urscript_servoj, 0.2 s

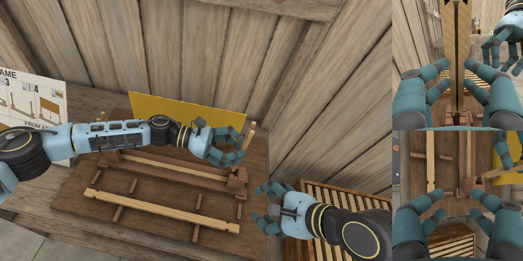R joints 71 107 -61 129 117 -64 15, 393 -316 202, 38 43 -82, 91 1 42, 40, tips 19 -28 131, 19 28 131, -19 28 131, -19 -28 131. L joints 81 5 -93 65 6 32 162, 507 -239 234, -4 -100 0, -100 4 -7, 18, tips 19 16 130, 19 -18 131, -19 -18 131, -19 16 130. Torso joints 672. Base. Camera 189 -160 679, 62 8 -78, 22 -97 7
servoj([1.2377, 1.8757, -1.0570, 2.2584, 2.0374, -1.1103, 0.2553]) # right
rq_move(165) # right
set_thumb([0.019, -0.028, 0.131]) # right
set_index([0.019, 0.028, 0.131]) # right
set_middle([-0.019, 0.028, 0.131]) # right
set_ring([-0.019, -0.028, 0.131]) # right
servoj([1.4168, 0.0858, -1.6268, 1.1352, 0.1022, 0.5639, 2.8252]) # left
rq_move(215) # left
set_thumb([0.019, 0.016, 0.130]) # left
set_index([0.019, -0.018, 0.131]) # left
set_middle([-0.019, -0.018, 0.131]) # left
set_ring([-0.019, 0.016, 0.130]) # left
set_torso([0.672])
set_base([0.000, 0.000, 0.0000])

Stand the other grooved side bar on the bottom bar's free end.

servoj([1.2389, 1.8747, -1.0549, 2.2578, 2.0390, -1.1129, 0.2564]) # right
rq_move(164) # right
set_thumb([0.019, -0.029, 0.131]) # right
servoj([1.4222, 0.0284, -1.6724, 1.0702, 0.2175, 0.5325, 2.7980]) # left
rq_move(248) # left
set_thumb([0.019, -0.003, 0.121]) # left
set_index([0.019, 0.012, 0.115]) # left
set_middle([-0.019, 0.013, 0.114]) # left
set_ring([-0.019, -0.013, 0.114]) # left
set_base([0.000, 0.000, -0.0001])
